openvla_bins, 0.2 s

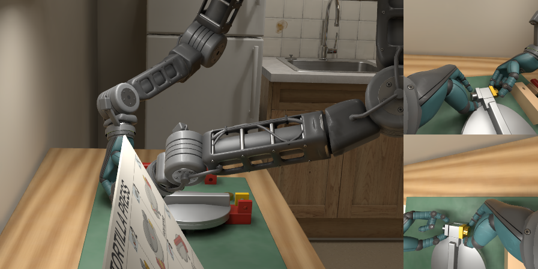R -139 126 1274, 62 63 -47, -64 75 16, 19, tips 14 23 124, 15 71 126, 6 43 73, -10 40 66. L -128 144 1197, 2 54 84, 99 -12 5, 16, tips 15 -25 124, 15 -69 125, 6 -44 72, -10 -40 65. Base. Camera 496, 4 -97 -25

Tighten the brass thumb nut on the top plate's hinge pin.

129 127 128 123 113 186 49 128 128 128 128 128 128 128 128 128 128 128 128 127 129 128 132 142 69 39 128 127 128 128 128 128 128 128 129 128 128 128 128 128 128
